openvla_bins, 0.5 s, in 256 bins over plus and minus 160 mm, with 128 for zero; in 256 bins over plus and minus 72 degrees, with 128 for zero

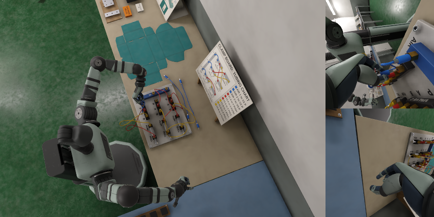R 153 435 1397, 75 35 56, -40 -42 81, 13, tips 13 22 105, 13 58 106, 5 36 62, -8 34 56. L -139 -36 1624, 45 77 45, 78 -58 22, 3, tips 14 -27 104, 14 -48 106, 6 -38 52, -8 -36 47. Base. Camera 2408, -4 -34 -94

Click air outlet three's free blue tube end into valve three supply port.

128 128 128 128 128 128 42 128 128 128 128 128 128 128 128 128 128 128 128 130 131 139 127 128 128 0 128 128 128 128 128 128 128 128 128 128 128 128 128 128 128
